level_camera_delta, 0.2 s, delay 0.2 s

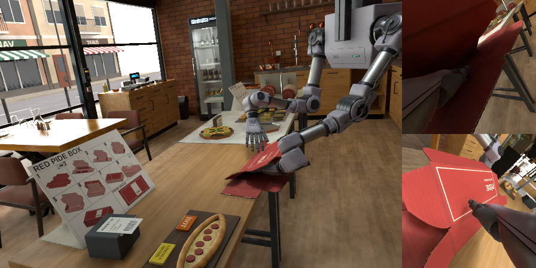R 239 486 1417, 2 99 15, -9 15 -99, 25, tips 55 104 74, 29 136 105, 5 153 103, -20 145 97, -44 122 85. L 243 578 1141, -13 96 24, 42 27 -87, 30, tips 56 -104 74, 30 -143 97, 5 -154 101, -20 -145 97, -44 -122 86. Base. Camera 1339, -3 27 96, 99 11 0

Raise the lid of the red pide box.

R461488531501498500492t499500500i498484511m500500498r500500501l500500500 L506512499492498494485i499504504m500525521r500501501 B500500500
